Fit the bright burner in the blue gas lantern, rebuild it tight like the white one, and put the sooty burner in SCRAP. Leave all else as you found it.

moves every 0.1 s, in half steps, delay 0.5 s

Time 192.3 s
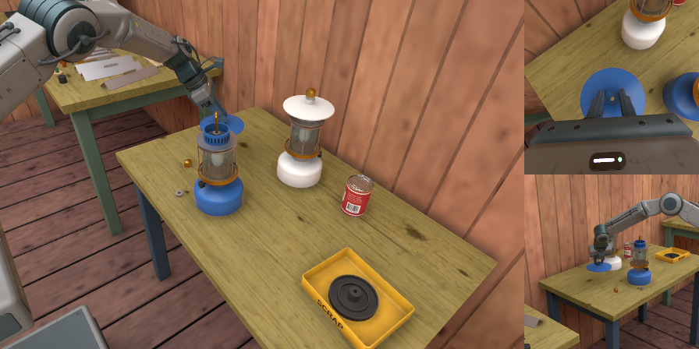C540 R480629478554584503505500400026e419546402

R505418425500522500500
R505420425500522500500
R503422422500522502500
R505430417500522502500
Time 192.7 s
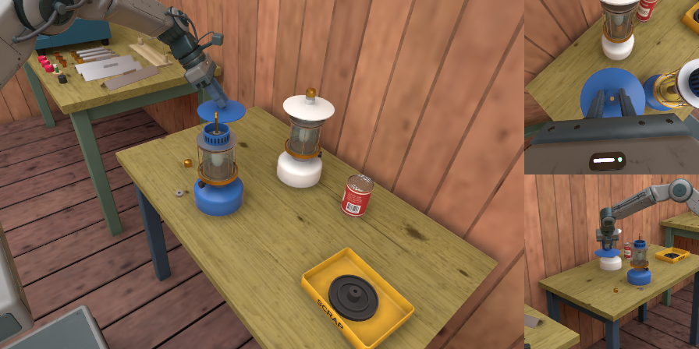C540 R481611465554584496492500400026e418532393

R502440412500522500500
R501460407500520500500
R497480413498518500500
R498496434498514500500
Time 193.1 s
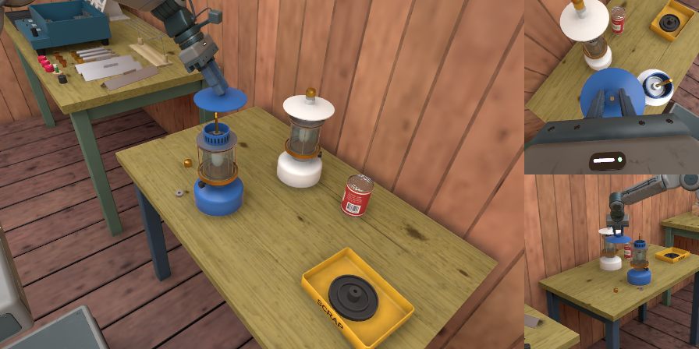C540 R482594449552584488477500403026e414520382

R498508458
R499516479
R500518494
R500518502
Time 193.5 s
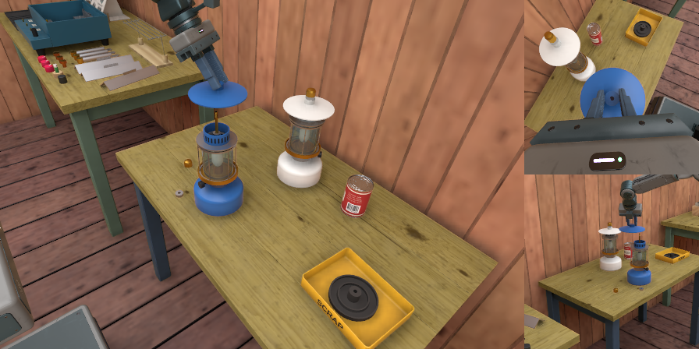C540 R483583430550584480463500407026e410510371

R500516502
R500510500
R500504500
R500502500
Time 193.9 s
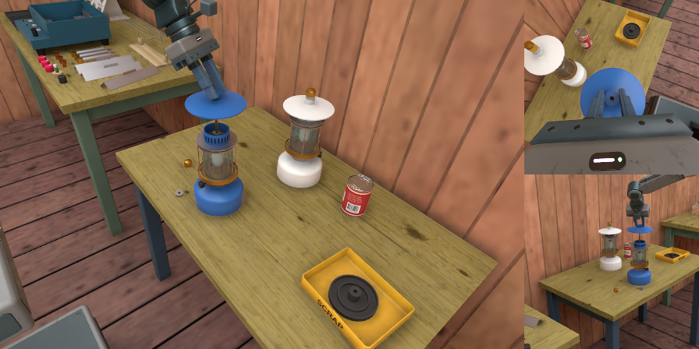C540 R482584422549584477458500409026e408507366

hold
hold
hold
R500502500
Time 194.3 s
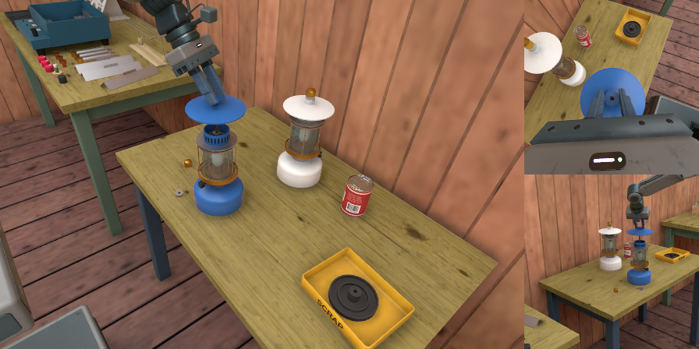C540 R482588422549584477458500409026e408507367

R500506500
R500508500
R500508500
R500510500
R500510500
R500510500
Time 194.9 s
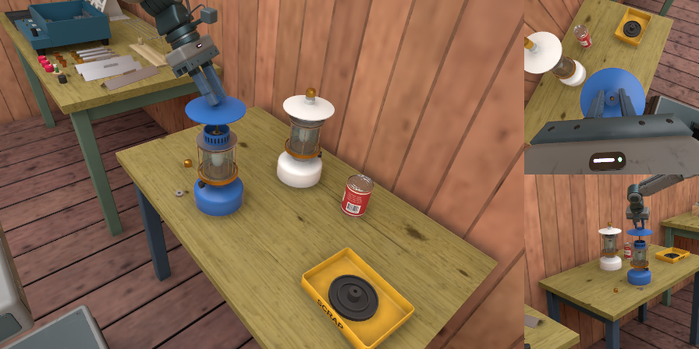C540 R482588422549584477458500409026e408507367

R500508500
R500508500
R500508500
R500510500
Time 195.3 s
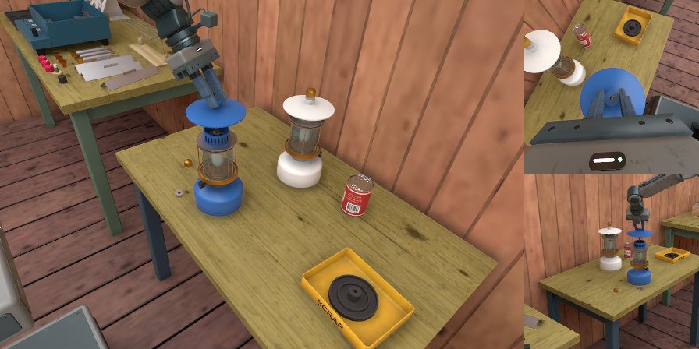C540 R482590423549584477458500409026e409508368

R500510498
R500506498
hold
R500500500
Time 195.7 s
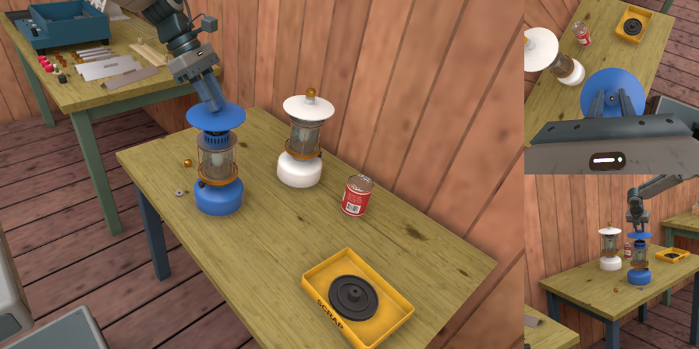C540 R482592423549584477458500409026e409508368

hold
hold
R498510500
R498520500
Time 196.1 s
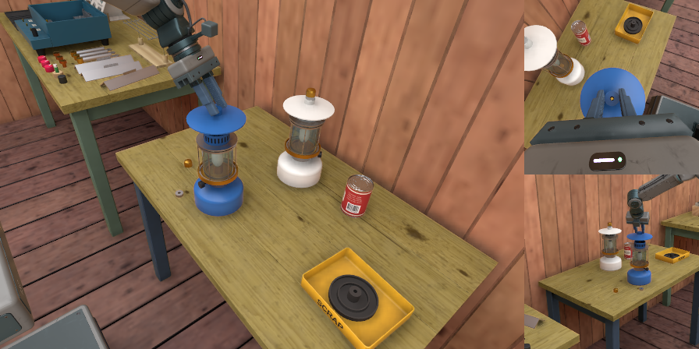C540 R482594422549584477458500409026e410509369

R500526500
R500526500
R500522500
R500514500
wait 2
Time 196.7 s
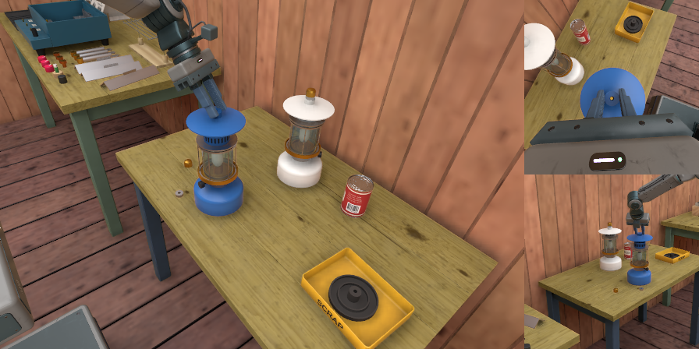C540 R482596422549584477458500409026e410509369

R500502500500502500516
hold
hold
hold
